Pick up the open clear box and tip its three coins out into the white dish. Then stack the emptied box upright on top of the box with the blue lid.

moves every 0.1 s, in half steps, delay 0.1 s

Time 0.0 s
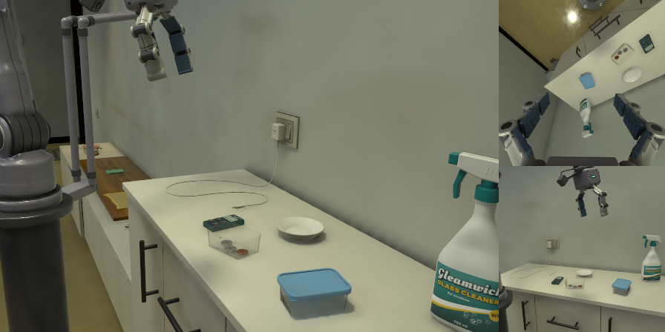C514 R472510414527596497519497598106

hold
R501508507497492500500
R504518521493478501500
R506532537487464501500
R509544548482450501500
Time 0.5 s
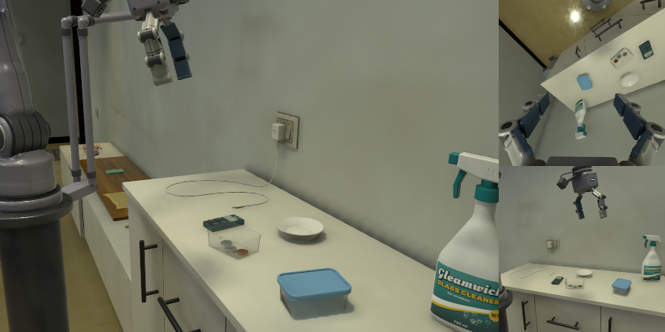C514 R473514419527596496504503600106

R510552555475440503500
R510558564469434506500
R512560568466430509500
R513562569465430513500
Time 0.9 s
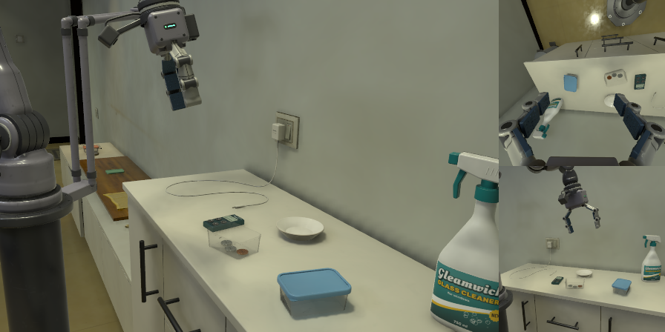C514 R475527432526596487456524587106

R513562569466430514500
R513562569468430516500
R513562569469430517500
R512564571473430519500
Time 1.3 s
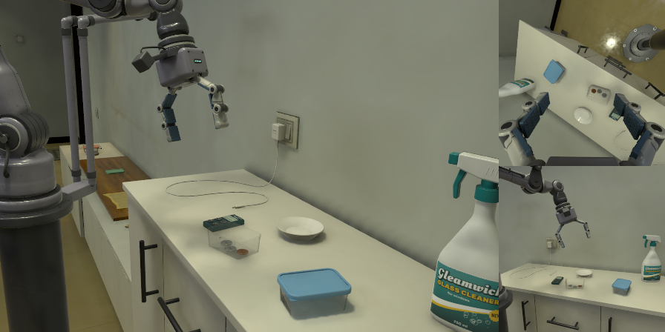C514 R478541447525594476416534543106

R512566571477428520500
R514568571480426520500
R516570569482426521500
R514572568482426521500
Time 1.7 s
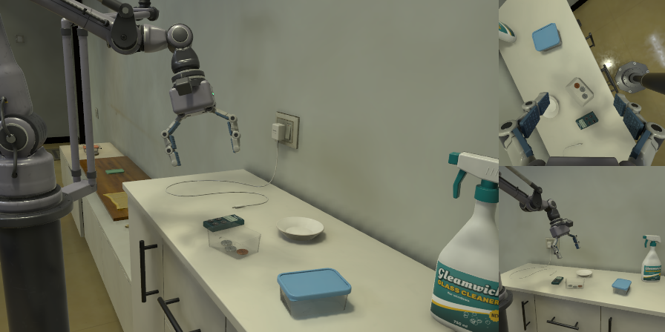C514 R481556462525593473403522486106

R514572562483428520500
R514572554483432520500
R514566540486444517500
R513556527490458513500
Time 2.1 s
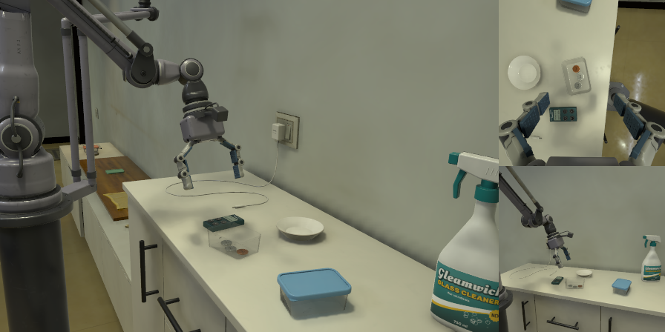C514 R484571474525593473420504440106

R510542513496474507500
R507528501
R504516496
hold
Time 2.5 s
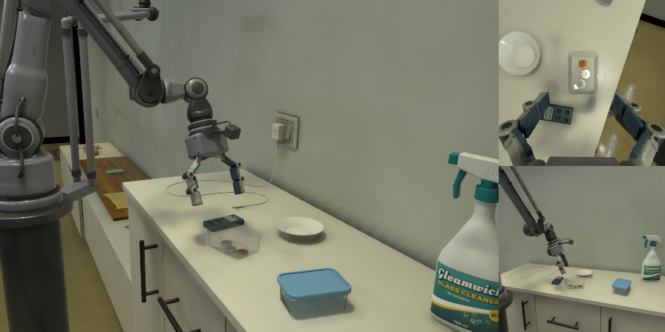C514 R485578475525593474428500431106

hold
R501502499500500500486
R507516490
R514532480
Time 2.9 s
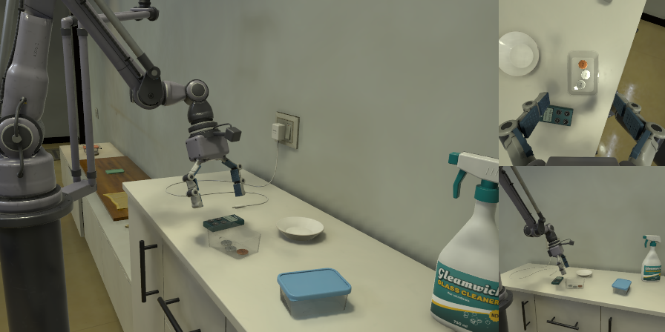C514 R486579474525593474428500431097

R518546476501500501500
R518552476
R513548482499500501500
R507540490
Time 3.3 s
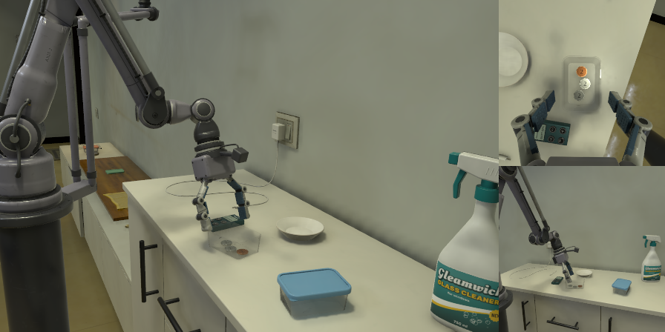C514 R490590469525593474428500431092

R504532496
R503524497
R501512499
hold
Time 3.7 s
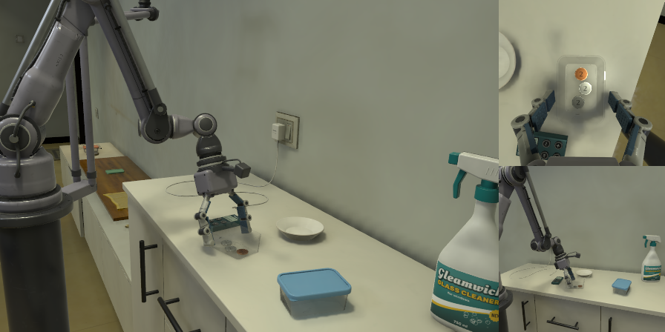C514 R490595468525593474428500431092

hold
R499500499500500500473
hold
R500500500
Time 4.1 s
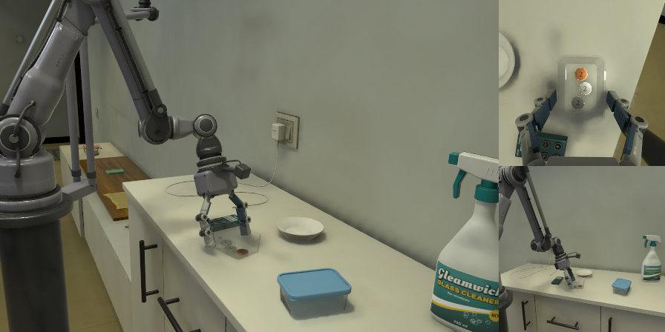C514 R490595468525593474428500431078

hold
hold
R500500500500500500496
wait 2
R501486501
R504468504
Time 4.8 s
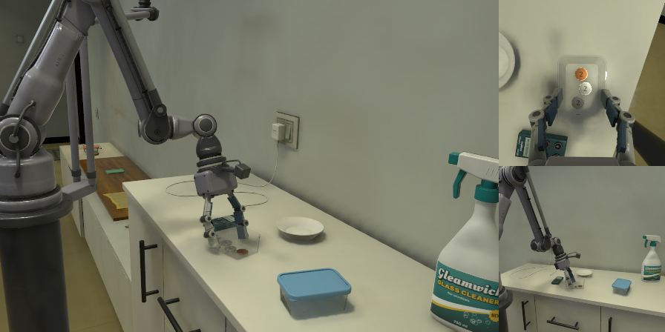C514 R490594468525593474428500431069

R509450508500506500500
R517438514500514500500
R531436525503526503500
R545442537509534506500
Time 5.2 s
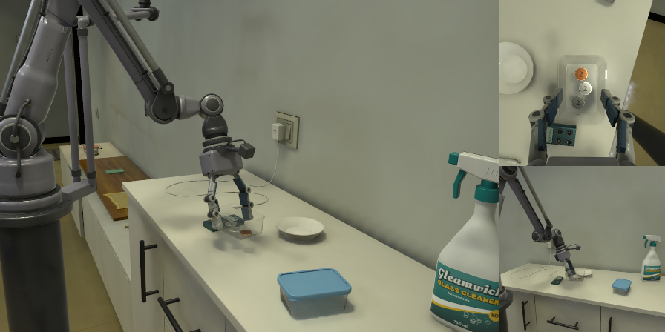C514 R494582472520594472421499439069

R555458541514538508500
R560476542518540510500
R557488539523540508500
R551496537524540507500
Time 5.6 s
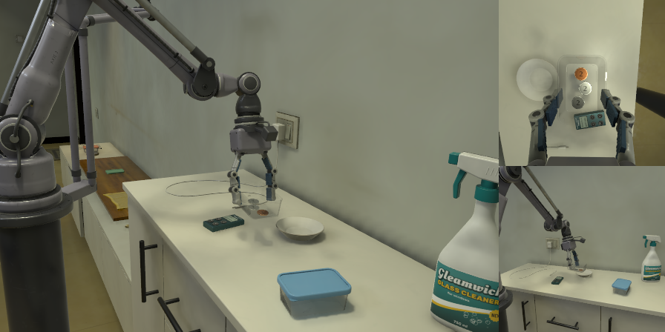C514 R506575481506598481406499465069

R550498532525538506500
R550498532527538504500
R547498532525538503500
R547500532527536501500
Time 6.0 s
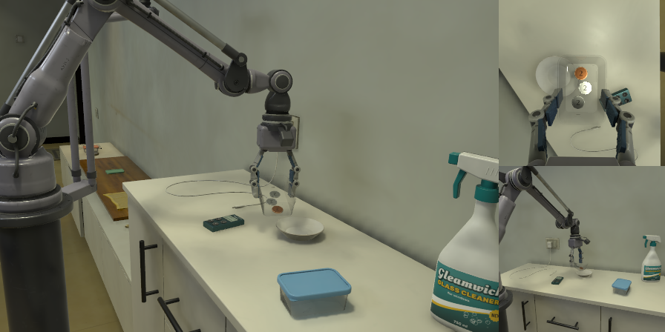C514 R517575488499600500400499494069

R548500534528536497500
R548502534528536497500
R547504535527534496500
R544504535523532494500
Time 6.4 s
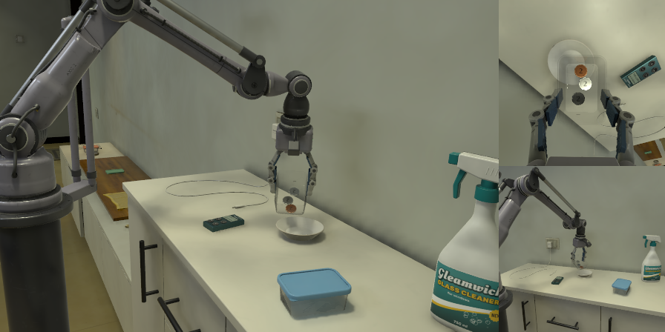C514 R528575496504598520402499520069

R541506535518526496500
R537506531514518494500
R527504521510512496500
R517502514506508497500
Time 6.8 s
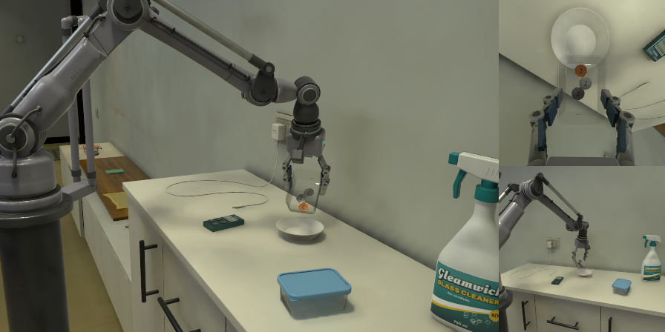C514 R535576502511595530406499535069

hold
hold
R500500500
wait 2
R499500499507500499500
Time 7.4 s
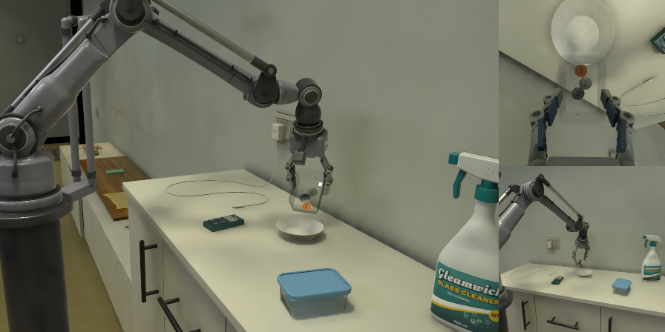C514 R537576503512595531407500537069

R499498496514500494500
R497498492524500490500
R497498492530500487500
R497500489532502487500
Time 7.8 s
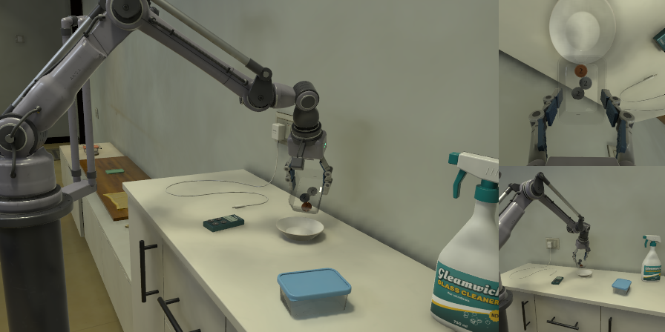C514 R536576502517589543407500537069

R497500486534502489500
R497502486535502487500
R497504486534502486500
R496506487534500486500
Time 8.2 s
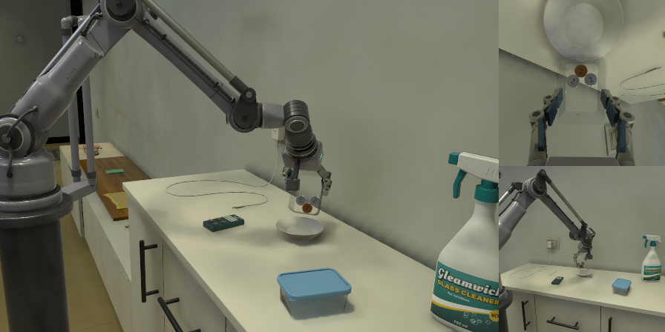C514 R535576499526573563408500538069

R494508486532500487500
R493508484531500489500
R494506483528500489500
R496502484525500489500
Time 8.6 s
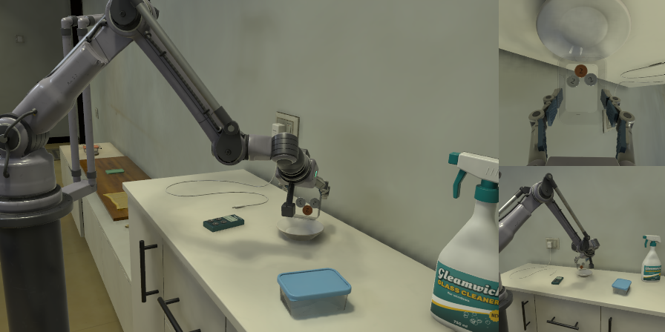C514 R534578496533552579408500538069

R494500486524500490500
R493500487524498490500
R493498487524498490500
R494498486523500491500
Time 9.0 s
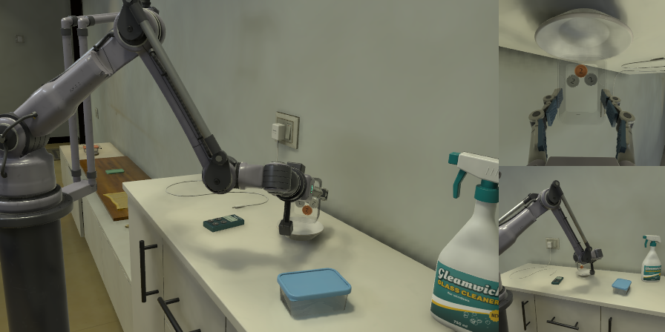C514 R533578493536536586408500538069

R494500486523500491500
R494500486524500490500
R496500487524500490500
R496502487523500491500
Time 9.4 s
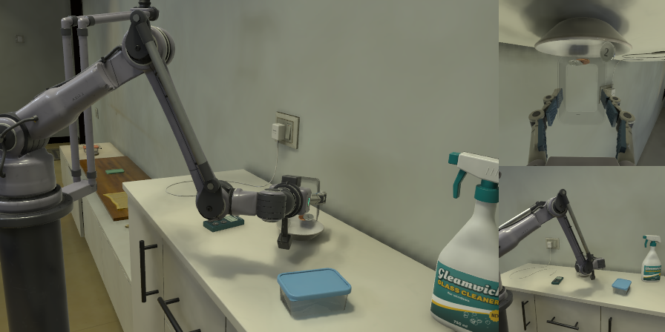C514 R532577490538515591408500538069

R493502487523500491500
R493502487524500490500
R496504487523500491500
R496504490518498493500
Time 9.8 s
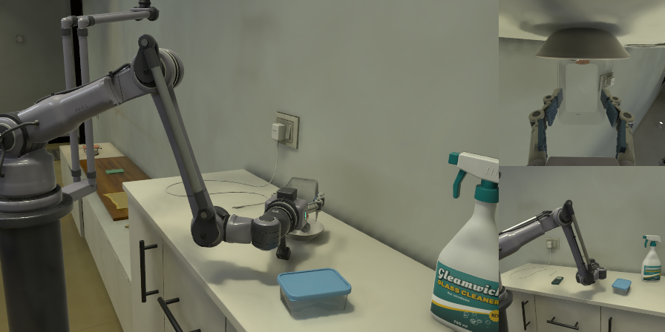C514 R530578487538496592408500538069

R496502493511498494500
R497500497506500497500
hold
hold
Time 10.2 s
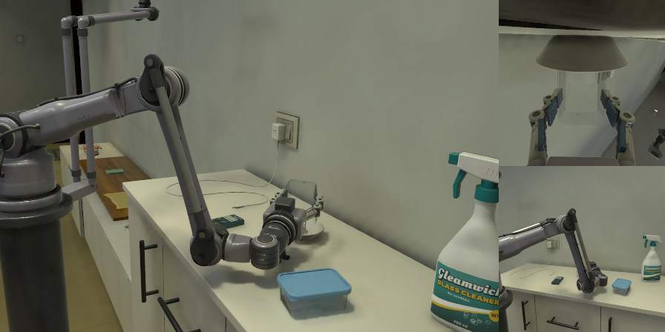C514 R530578486538488592407500538069

hold
hold
R500490500493502493500
R500480497484504487500
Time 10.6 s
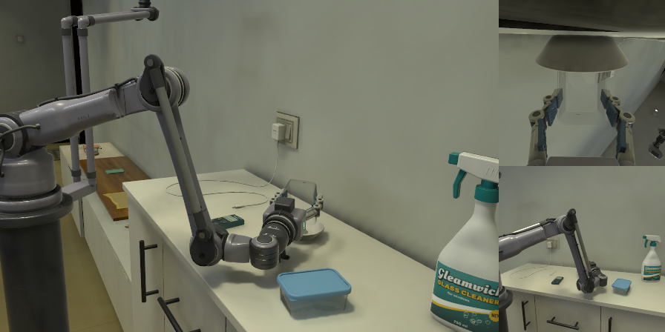C514 R530577486538489592408503538069

R497474492477506483500
R496470484472506478500
R494472475465506473500
R493476465460504469500
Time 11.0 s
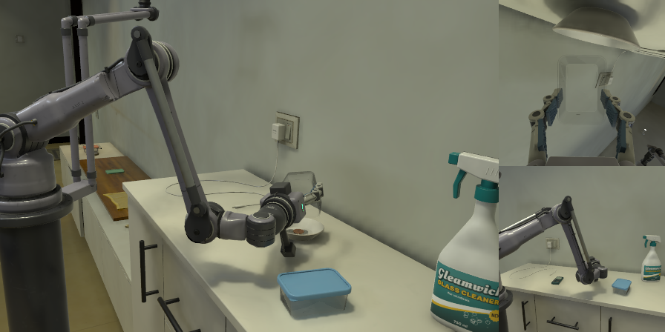C514 R529571483541503591412526539069

R490482459459502468500
R490488456457502469500
R491494458456500471500
R493498456457496472500
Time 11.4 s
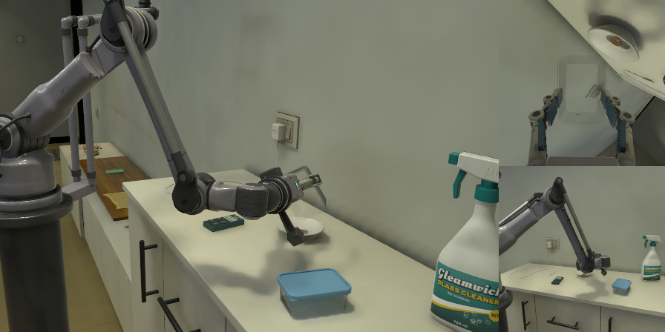C514 R527569475545519587420553529069

R490500456457494472500
R491500455456494471500
R491502455456492473500
R491502455455490475500
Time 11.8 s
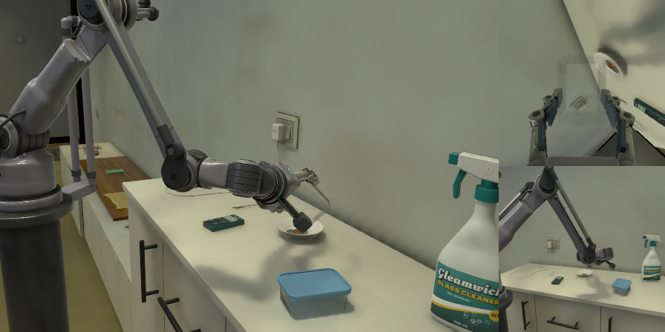C514 R525569464547540579435576500069

R491502455455486475500
R493504453456484476500
R491504452456484479500
R491504452456482479500
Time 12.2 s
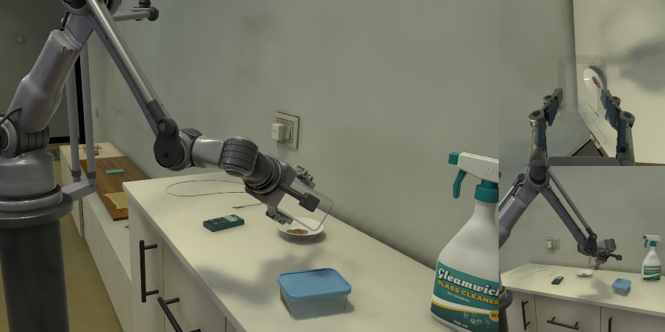C514 R523570453547557568452581466069

R493504453455480480500
R494504452455478483500
R493504451456478485500
R491504449456476485500
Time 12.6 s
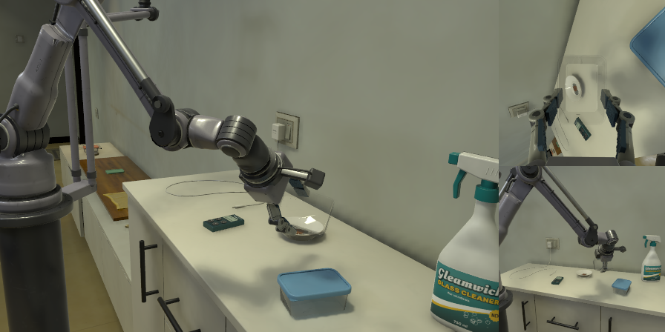C514 R521571443546571554471569434069

R493504451456474487500
R494506449456472490500
R494506449458470492500
R493506451458470492500
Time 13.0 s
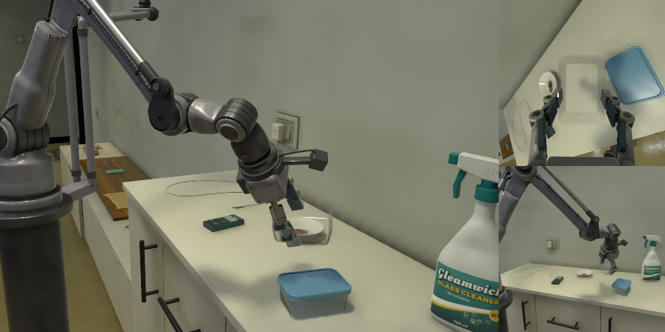C514 R519572431542583538492545411069

R493508451458470495500
R496508451458470497500
R496508453460470500500
R496510456465470502500
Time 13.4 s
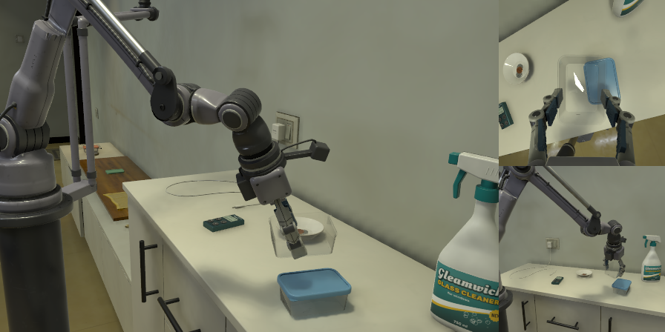C514 R518573421537591520515515402069

R496510462473476502500
R496510467480482503500
R497510475
R499508482497498500500
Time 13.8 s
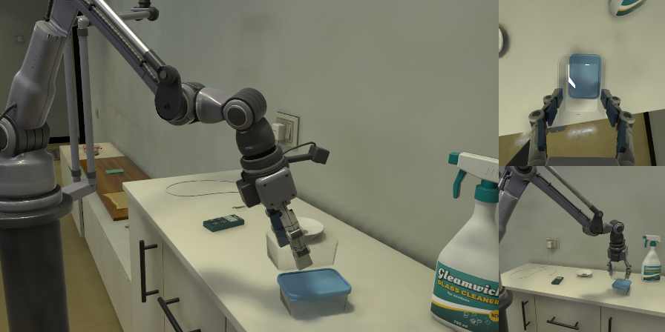C514 R517576413534593511529500404069

R499506490499500499500
hold
hold
hold
R513506507500502500500
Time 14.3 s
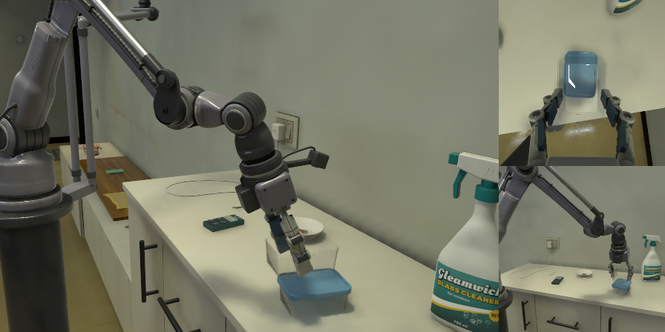C514 R517576412534593510529500404069

R527516513500504500500
R531524514500504500500
R527526513500504500500
R516524507500504500500
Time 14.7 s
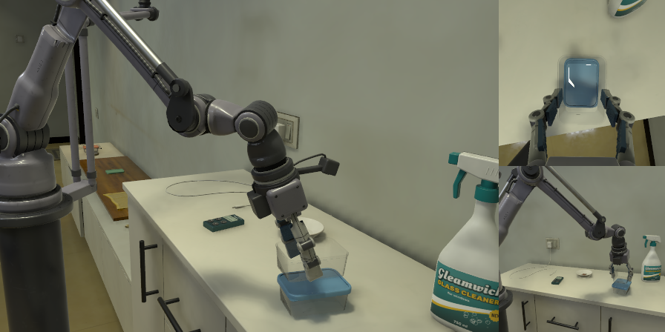C514 R523581415535593509526500403069

R506520503
R501516501
R500512500
hold
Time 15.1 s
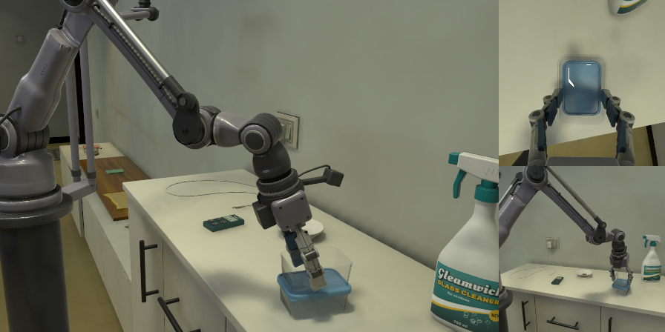C514 R524584415535593509525500403069

hold
R500502500500500500523
hold
R500500500
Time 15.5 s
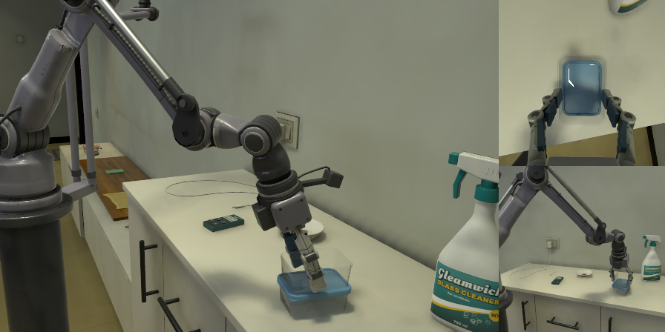C514 R524585415535593509525499403087

hold
R499496499
R497482500
R493462499500500500514
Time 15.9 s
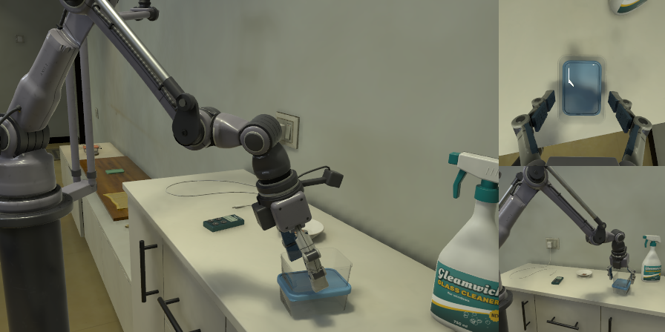C514 R524583415535593509525499403092

R489442497
R484426496
R482422496
R480428494
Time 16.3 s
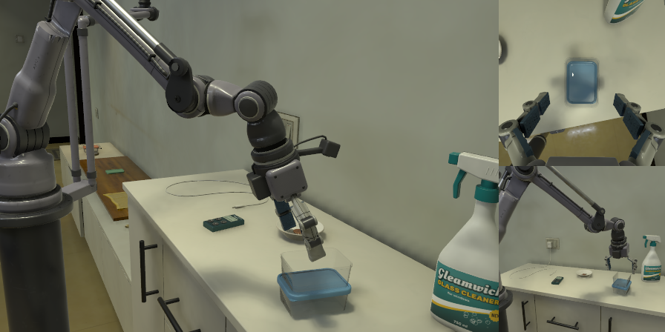C514 R520568414535593509525500403106

R484444496
R489462497
R494482497
R499496499
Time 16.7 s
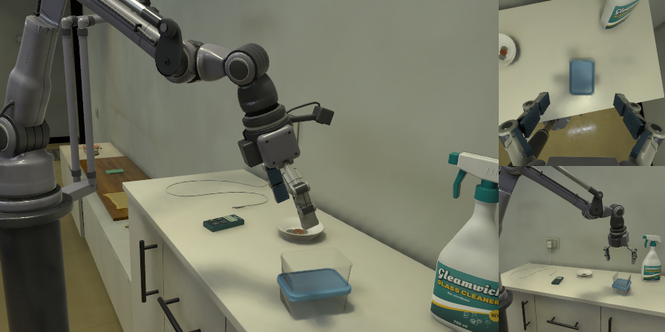C514 R518559413535593509525499403106

hold
hold
hold
hold
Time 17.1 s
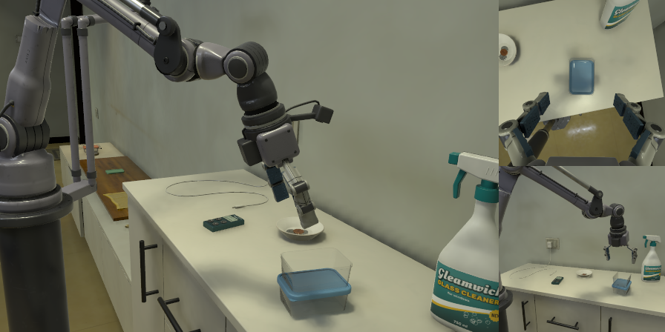C514 R518560413535593509525499403106

hold
hold
hold
hold
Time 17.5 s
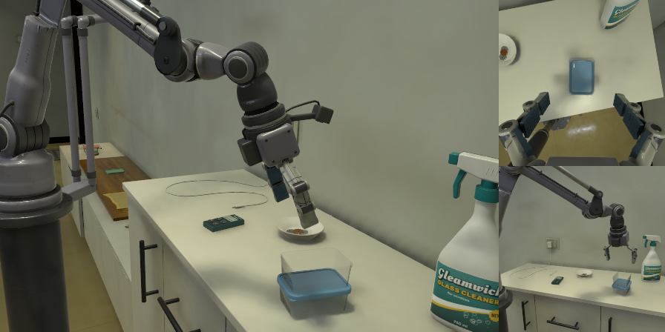C514 R518560413535593509525499403106

done
